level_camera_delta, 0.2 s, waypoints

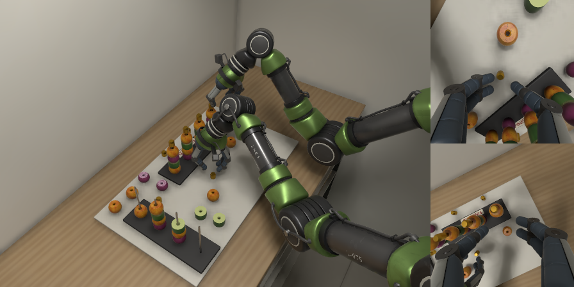R 21 707 895, -19 94 28, 82 0 57, 46, tips 0 -32 145, 12 31 147, -12 31 147. L -13 833 727, 0 100 0, -100 0 -8, 27, tips 0 23 145, 12 -22 146, -12 -21 146. Base. Camera 900, 0 71 70, 100 0 0

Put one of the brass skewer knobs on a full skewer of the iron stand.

R499500500t500500500i500500500m500500500 L500525500500499500499t500500500i500500500m500501500 B500500500
